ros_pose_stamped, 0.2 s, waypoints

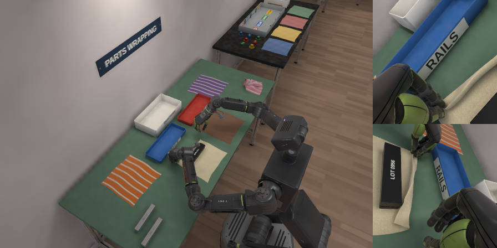R 585 -167 86, 0 0 -100, 55 83 0, 14, tips 15 32 124, 21 61 125, 4 61 126, -13 60 122, -28 63 109. L 617 82 19, 2 0 -100, -95 31 -2, 0, tips 15 -40 125, 22 -50 126, 6 -50 127, -12 -47 122, -27 -49 109. Base. Camera 30 890 1407, 37 -58 -73, -85 -53 -1
right_pose: {position: {x: 0.5850, y: -0.1669, z: 0.0862}, orientation: {x: 0.288, y: 0.958, z: -0.001, w: 0.001}}
right_gripper: {position: 0.0136}
right_thumb: {thumb_x: 0.0151, thumb_y: 0.0324, thumb_z: 0.1244}
right_index: {index_x: 0.0210, index_y: 0.0613, index_z: 0.1254}
right_middle: {middle_x: 0.0039, middle_y: 0.0606, middle_z: 0.1257}
right_ring: {ring_x: -0.0128, ring_y: 0.0601, ring_z: 0.1220}
right_little: {little_x: -0.0278, little_y: 0.0633, little_z: 0.1093}
left_pose: {position: {x: 0.6173, y: 0.0822, z: 0.0192}, orientation: {x: -0.586, y: 0.810, z: -0.007, w: 0.007}}
left_gripper: {position: 0.0000}
left_thumb: {thumb_x: 0.0145, thumb_y: -0.0401, thumb_z: 0.1253}
left_index: {index_x: 0.0216, index_y: -0.0501, index_z: 0.1256}
left_middle: {middle_x: 0.0063, middle_y: -0.0498, middle_z: 0.1266}
left_ring: {ring_x: -0.0125, ring_y: -0.0467, ring_z: 0.1218}
left_little: {little_x: -0.0271, little_y: -0.0487, little_z: 0.1090}
base: {forward: 0.0000, left: 0.0000, turn_left: 0.000}

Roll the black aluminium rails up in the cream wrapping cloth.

right_pose: {position: {x: 0.5791, y: -0.1432, z: 0.0679}, orientation: {x: 0.267, y: 0.964, z: -0.001, w: 0.001}}
right_gripper: {position: 0.0049}
right_thumb: {thumb_x: 0.0151, thumb_y: 0.0361, thumb_z: 0.1244}
right_index: {index_x: 0.0210, index_y: 0.0562, index_z: 0.1253}
right_middle: {middle_x: 0.0039, middle_y: 0.0546, middle_z: 0.1257}
right_ring: {ring_x: -0.0128, ring_y: 0.0541, ring_z: 0.1220}
right_little: {little_x: -0.0278, little_y: 0.0584, little_z: 0.1093}
left_pose: {position: {x: 0.6172, y: 0.0825, z: 0.0192}, orientation: {x: -0.586, y: 0.810, z: -0.007, w: 0.007}}
left_thumb: {thumb_x: 0.0195, thumb_y: -0.0785, thumb_z: 0.1054}
left_index: {index_x: 0.0186, index_y: -0.0288, index_z: 0.1151}
left_middle: {middle_x: 0.0049, middle_y: -0.0371, middle_z: 0.1194}
left_ring: {ring_x: -0.0125, ring_y: -0.0474, ring_z: 0.1218}
left_little: {little_x: -0.0275, little_y: -0.0495, little_z: 0.1090}
base: {forward: 0.0001, left: 0.0002, turn_left: 0.000}
